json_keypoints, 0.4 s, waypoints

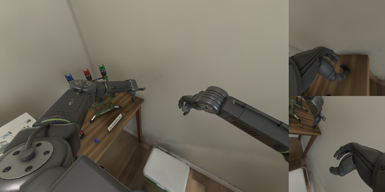R 522 44 1053, 2 3 -100, 81 59 3, 30, tips 13 18 104, 20 61 105, 5 61 105, -8 34 55, -18 32 50. L 626 431 885, 0 0 -100, -71 -70 0, 43, tips 13 -11 104, 20 -67 105, 5 -67 106, -8 -34 55, -18 -33 50. Base. Head 30 43. Camera 127 42 1474, 63 36 -69, 49 -87 0
{"right": {"points": [520.0, 41.1, 1173.3, 502.0, 29.3, 1052.6, 542.6, 58.9, 1054.1], "thumb": [12.7, 18.1, 104.3], "index": [19.9, 60.8, 105.3], "middle": [5.4, 61.0, 105.4], "ring": [-8.1, 34.2, 55.2], "little": [-18.3, 32.4, 49.6]}, "left": {"points": [626.2, 430.4, 1004.6, 603.8, 408.3, 884.5, 648.9, 452.9, 884.7], "thumb": [12.6, -11.2, 104.3], "index": [20.1, -67.3, 105.4], "middle": [5.5, -67.2, 105.6], "ring": [-8.4, -34.3, 55.5], "little": [-17.6, -32.9, 50.0]}, "base": [0.0, 0.0, 0.000], "head": [0.517, 0.752]}

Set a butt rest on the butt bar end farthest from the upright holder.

{"right": {"points": [520.0, 41.0, 1173.4, 501.8, 29.2, 1052.7, 542.7, 58.9, 1054.2], "thumb": [12.8, 18.1, 104.3], "middle": [5.5, 61.1, 105.3], "ring": [-8.1, 34.2, 55.3], "little": [-18.1, 32.3, 49.6]}, "left": {"points": [625.5, 431.5, 973.0, 603.0, 409.3, 852.9, 648.2, 454.1, 853.1], "thumb": [12.7, -11.7, 104.2], "index": [20.0, -67.1, 105.4], "ring": [-8.5, -34.2, 55.5], "little": [-17.3, -33.0, 50.0]}, "base": [-0.1, 0.0, 0.000]}
